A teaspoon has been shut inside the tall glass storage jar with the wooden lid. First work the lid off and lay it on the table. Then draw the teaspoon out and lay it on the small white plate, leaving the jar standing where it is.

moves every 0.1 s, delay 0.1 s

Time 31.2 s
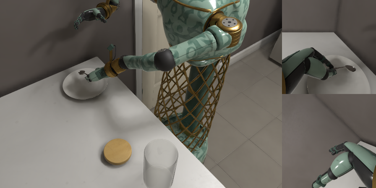C547 R449621451519489402402505480080t513490603i518589604m503590605e474575493 L439685450451566557573494568000t514468604i514453605m506462552e515629410

hold
hold
hold
hold
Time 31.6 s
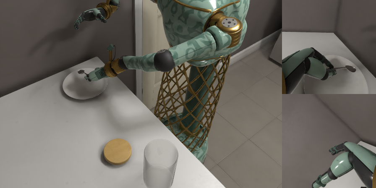C547 R449621451519489402402505480080t513490603i518589604m503590605e474575493 L439685450451565557573495569000t514468604i514452605m506462552e515630410

L502500499
hold
L502500499
L502500499
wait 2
L500509497503499502500
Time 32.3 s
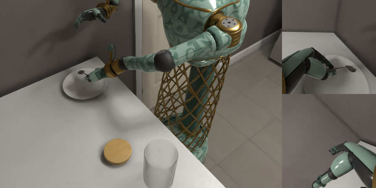C547 R449621451519489402402505480080t513490603i518589604m503590605e474575493 L439685450451565557573495569000t514468604i514452605m506462552e515630410

L499519494505498504500
L499522492505498505500
L500521493505498504500
L501516496503499503500
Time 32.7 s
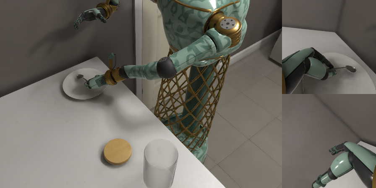C547 R449621451519489402402505480080t513490603i518589604m503590605e474575493 L437694447445558561571494570000t514468604i514452605m506462552e519641412

L502511499
L502508500501500501500
L502507500
L502504500
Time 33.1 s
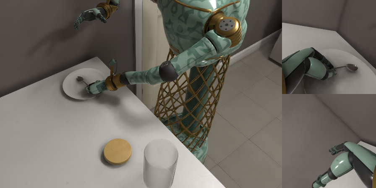C547 R449621451519489402402505480080t513490603i518589604m503590605e474575493 L437698447444556561571494570000t514468604i514452605m506462552e520645415

hold
hold
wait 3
L503498500
hold
